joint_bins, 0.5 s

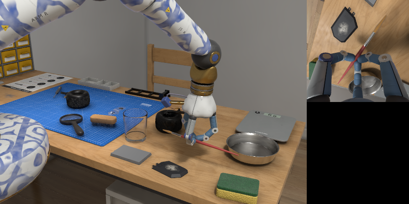R joints 2 57 16 75 -11 52 -32, 613 92 70, -4 7 -100, 69 73 2, 5, tips 0 -16 133, 7 4 132, -7 4 132. Torso joints 538. Camera 304 -654 483, 23 91 -35, 97 -24 0

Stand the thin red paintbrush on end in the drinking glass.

162 116 176 133 179 183 93 0 128 128 128 128 128 128 128 128 128 128
